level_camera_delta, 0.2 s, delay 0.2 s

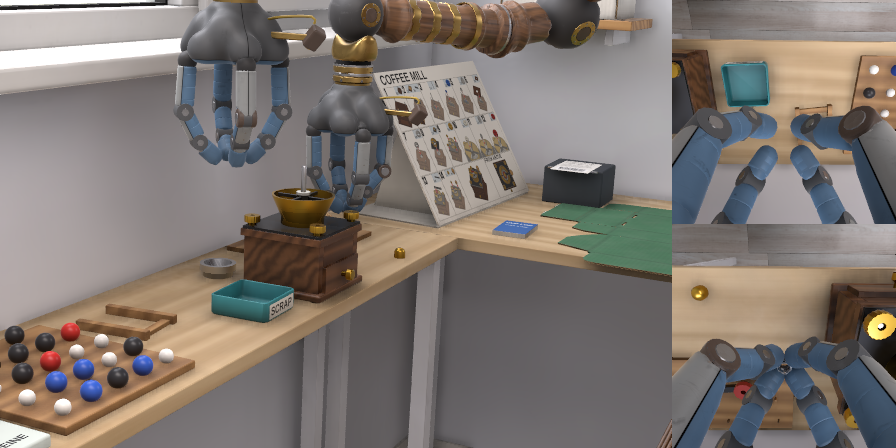R 30 356 1669, -1 100 0, -95 -1 -32, 9, tips 0 -14 178, 15 0 178, 0 14 178, -14 0 179. L -119 232 1365, 0 100 0, 32 0 -95, 25, tips 0 22 179, 22 0 179, 0 -22 179, -22 0 179. Camera 461, 1 23 97, 100 -4 0

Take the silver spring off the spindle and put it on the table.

R511567520501500500491t500510495i486501492m499486492r514498492 L500500500500500500500t500500500i500500500m500500500r499500500
